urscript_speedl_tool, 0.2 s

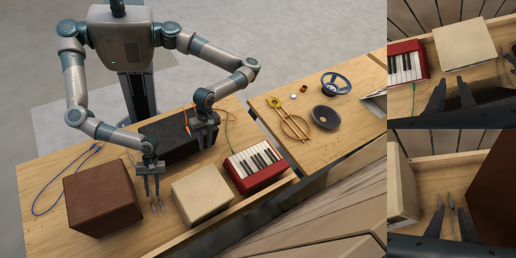R -116 1080 316, 5 82 -57, -100 0 -8, 34. L 125 914 492, 12 94 -33, -92 -1 -38, 28. Base. Camera 1168, 6 84 54, 100 -8 0

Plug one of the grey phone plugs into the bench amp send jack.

speedl(in_tool([-0.020, -0.001, 0.030, 0.00, 0.00, 0.00]), a=5) # right
rq_move(188) # right
speedl(in_tool([-0.005, -0.012, 0.004, 0.02, -0.01, 0.01]), a=5) # left
rq_move(198) # left
set_base([0.000, 0.000, 0.00])
